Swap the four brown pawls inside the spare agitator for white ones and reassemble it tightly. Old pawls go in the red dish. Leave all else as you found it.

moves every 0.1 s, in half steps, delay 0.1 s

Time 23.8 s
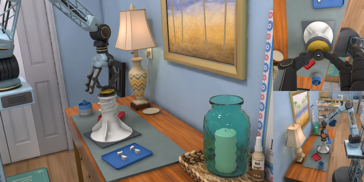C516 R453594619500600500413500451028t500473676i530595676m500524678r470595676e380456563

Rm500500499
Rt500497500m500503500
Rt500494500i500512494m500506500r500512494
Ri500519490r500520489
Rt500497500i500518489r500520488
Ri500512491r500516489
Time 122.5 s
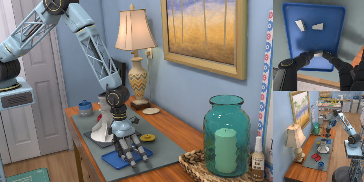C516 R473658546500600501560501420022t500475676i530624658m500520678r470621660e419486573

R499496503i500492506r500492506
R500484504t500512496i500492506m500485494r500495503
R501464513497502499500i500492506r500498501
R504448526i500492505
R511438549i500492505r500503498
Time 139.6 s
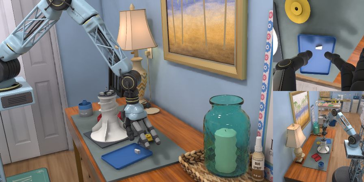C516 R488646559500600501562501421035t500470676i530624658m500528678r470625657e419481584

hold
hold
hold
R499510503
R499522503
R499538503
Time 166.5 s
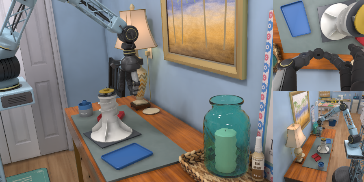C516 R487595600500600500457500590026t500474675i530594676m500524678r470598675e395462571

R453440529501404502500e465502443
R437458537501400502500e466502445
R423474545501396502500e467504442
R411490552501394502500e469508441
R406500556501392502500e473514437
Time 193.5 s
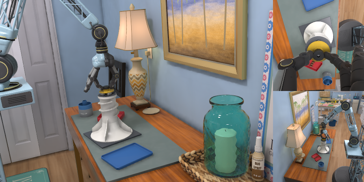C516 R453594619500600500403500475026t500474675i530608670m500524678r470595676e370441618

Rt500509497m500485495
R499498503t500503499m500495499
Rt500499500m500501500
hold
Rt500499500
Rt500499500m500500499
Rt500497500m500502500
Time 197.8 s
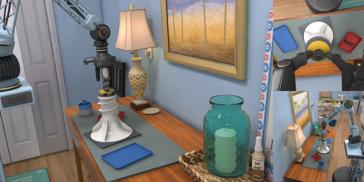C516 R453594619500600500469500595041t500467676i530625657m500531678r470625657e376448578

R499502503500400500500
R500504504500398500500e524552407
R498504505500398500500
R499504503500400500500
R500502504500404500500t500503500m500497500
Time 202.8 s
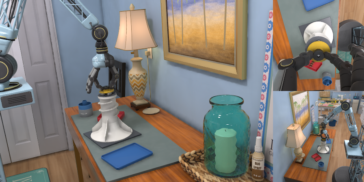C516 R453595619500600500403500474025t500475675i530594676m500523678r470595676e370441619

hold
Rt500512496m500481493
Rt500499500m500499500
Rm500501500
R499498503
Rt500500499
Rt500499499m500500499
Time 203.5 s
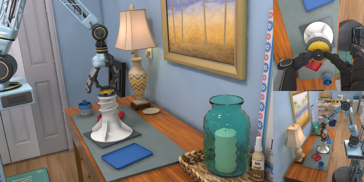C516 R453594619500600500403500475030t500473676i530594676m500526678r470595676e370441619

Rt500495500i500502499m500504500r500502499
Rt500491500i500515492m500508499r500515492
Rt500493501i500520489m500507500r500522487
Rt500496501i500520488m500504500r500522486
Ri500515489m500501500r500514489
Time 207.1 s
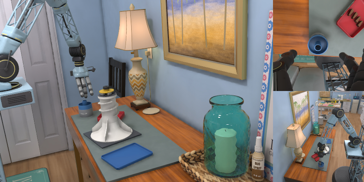C516 R401625710500600500540500408129t500422676i530624657m500575678r470625657e378457661

hold
R499504503500500500500
hold
hold
hold
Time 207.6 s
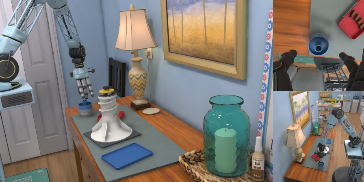C516 R401626710500600500542500409129t500422676i530624657m500575678r470625657e378457662

hold
R501504502
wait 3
Rt500499500i500499501m500501500r500498501
Rt500495500i500491507m500505500r500491507
Rt500490501i500479515m500510500r500480514
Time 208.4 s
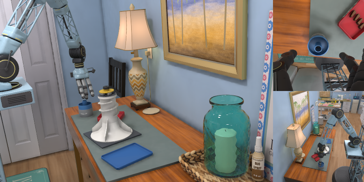C516 R401626710500600500542500409130t500422676i530624657m500575678r470624658e378458662

Rt500488500i500471518m500513500r500472517
Rt500493501i500475514r500475514
Rt500494499m500505499
Rm500501500
hold
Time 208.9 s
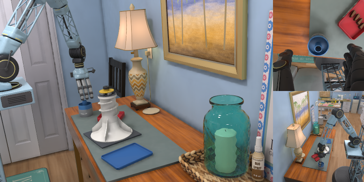C516 R401626710500600500542500409152t500409676i530592678m500590678r470592678e378458662

hold
R499516503t500504500i500496500m500496500r500496500e522500474
R499530503t500508500i500493500m500492500r500493500
R500554504t500510500i500491500m500490500r500491500
R500572504t500510500i500490500m500490500r500490500
R499586503t500509500i500490500m500490500r500490500
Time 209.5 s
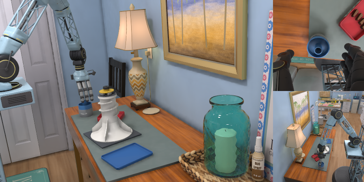C516 R401632710500600500542500409144t500415676i530583679m500582678r470583678e381461665

R499586503t500508500i500490500m500490500r500490500
R498578501t500507499i500490499m500491499r500490499
R500568500t500506500i500497500m500496500r500496500
R500548500t500507500i500496500m500495500r500496500
R500528500t500508500i500495500m500494500r500494500
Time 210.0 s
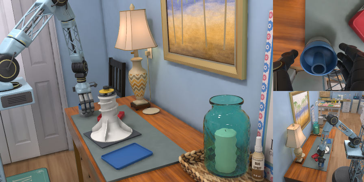C516 R401651710500600500542500409119t500426676i530568678m500568678r470568678e386475680

Rt500509500i500491500m500490500r500491500
R499504503t500509500i500489500m500489500r500489500
Rt500508500i500489500m500489500r500489500
Rt500507500i500489500m500489500r500489500
Rt500507500i500489500m500501500r500489500
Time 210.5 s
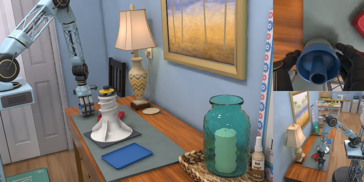C516 R401656710500600500542500409095t500438676i530557678m500556678r470556678e386477683

Rt500495500i500488500r500489500
Rt500503500i500499500m500496500r500498500
Rt500519499i500495499m500487499r500494499
Rt500534496i500489498m500480498r500488498
Rt500536494i500485497m500479497r500484497
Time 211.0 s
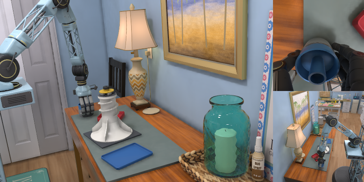C516 R401656710500600500542500409090t500441676i530546678m500554678r470546678e386477683

Rt500538493i500481497m500473497r500478496
Rt500538493i500481497m500472497
hold
R498494501
R500482500e522474453
R502462495500502500500e520460436
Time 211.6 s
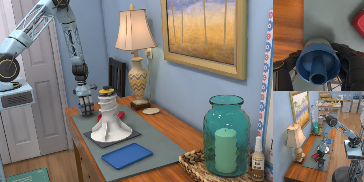C516 R401655710500600500542500409086t500444676i530544678m500553678r470545678e386477683

R509446484500506500500e516448419
R518432465500510500500
R530424450498514501500
R538422432498518501500
R545422422501522502500
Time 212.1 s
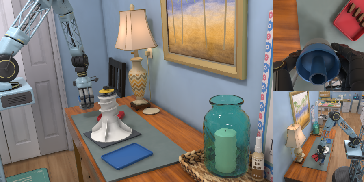C516 R405640703501600500536500407086t500444676i530544678m500553678r470545678e385465668

R547422417501524502500
R547424417498524501500e491444368
R547424417498524501500
R548424419498522501500
R547424417498522501500
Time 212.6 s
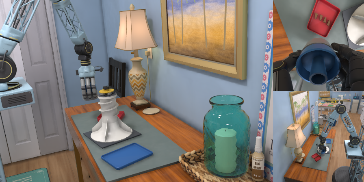C516 R419617679500600501514501401086t500444676i530544678m500553678r470545678e380450641

R547424417498522501500
R548424419498524501500
R548424419498524501500
R548424419500522500500
R547424417500522500500
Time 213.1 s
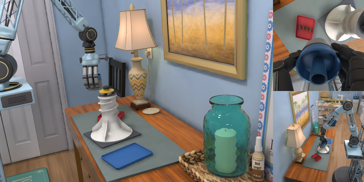C516 R431596657500600500493500400086t500444676i530544678m500553678r470545678e366440622

R548428415498524501500
R551436416498524501500
R553452411498522501500e504500462
R554470408497522499500
R548492415497520499500
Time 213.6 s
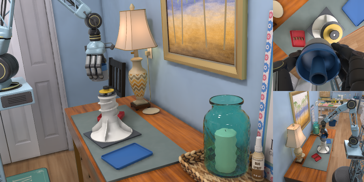C516 R445579633500600501472501404086t500444676i530544678m500553678r470545678e356436614

R542508432498518501500
R528514457498512501500
R515514477497508499500
R502510495
hold
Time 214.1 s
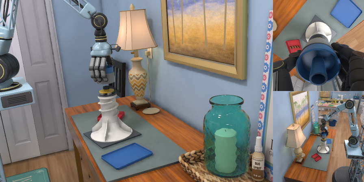C516 R453580619499600500461500408086t500444676i530544678m500553678r470545678e361438610

R500502504
hold
hold
R499506503
R499514503
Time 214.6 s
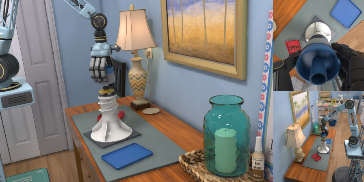C516 R453581619500600500461500408086t500444676i530544678m500553678r470545678e361438610

R498530501
R498542501
R498550501
R499548503
R499540503
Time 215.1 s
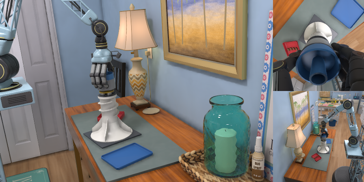C516 R453590618500600500461500408086t500444676i530544678m500553678r470545678e367440610

R500530504
R497526503
R497526503
R499526503
R501524502m500474497r500481497
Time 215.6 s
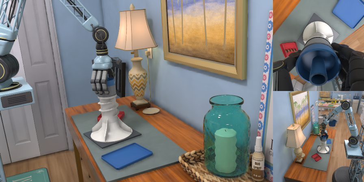C516 R453597618500600500461500408086t500443676i530543678m500553678r470544678e373442611

R501528502
R501530502e537518473
hold
hold
R501530502
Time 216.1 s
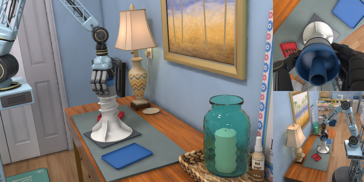C516 R452597618500600500461500408086t500443675i530543677m500553678r470544677e374442610

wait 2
R501526502
R501520502
R501514502
R501506502
R499502503
R499498503
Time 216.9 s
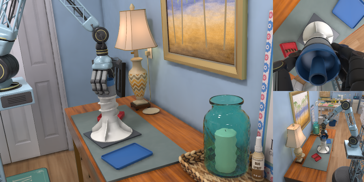C516 R452597618500600499461500408086t500443675i530543677m500553678r470544678e373442610

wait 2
R501500502t500520498i500491499m500487499r500490499
R501502502t500499500i500499500m500499500r500499500
Ri500501500m500501500r500501500
hold
Rt500501500i500501500r500501500
Ri500501500m500501500r500501500
R499504503t500497500i500505500m500505500r500505500
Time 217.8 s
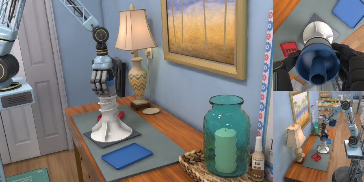C516 R453597618500600500461500408092t500440675i530545678m500555678r470547678e373442610

Rt500493500i500514500m500509500r500513500
Rt500489500i500519500m500510500r500518500
R499500503t500488500i500517500m500510500r500516500
R499492503t500489500i500513500m500510500r500512500
R500480504t500490500i500510500m500510500r500510500
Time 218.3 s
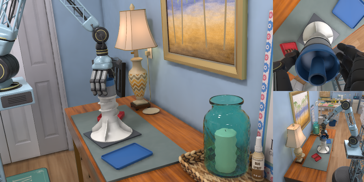C516 R453597618500600500461500408115t500429676i530565678m500567678r470565678e373442610

R498462505t500494500m500505500r500506500
R497444503t500499500
R499428503t500502500m500499500
R499418503
R500414504
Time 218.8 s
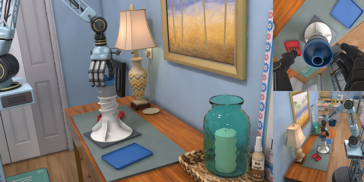C516 R452585618500600500461500408126t500424676i530573678m500573678r470572678e364439610

R500416504
R500424504
R499434503
R501454502
R499472503
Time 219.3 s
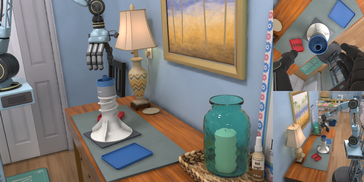C516 R452562618501600500461500408125t500425676i530573678m500573678r470572678e350435611

R501490504
R500498504
hold
hold
hold
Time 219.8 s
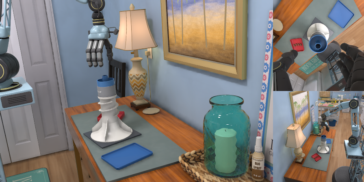C516 R453560618500600500461500408125t500425676i530573678m500573678r470572678e348435611

hold
hold
hold
R500502504
hold
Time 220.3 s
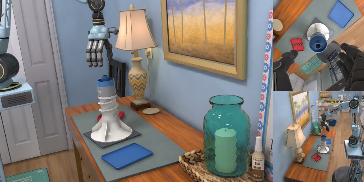C516 R453560618500600500461500408125t500425676i530573678m500573678r470572678e349435611

done
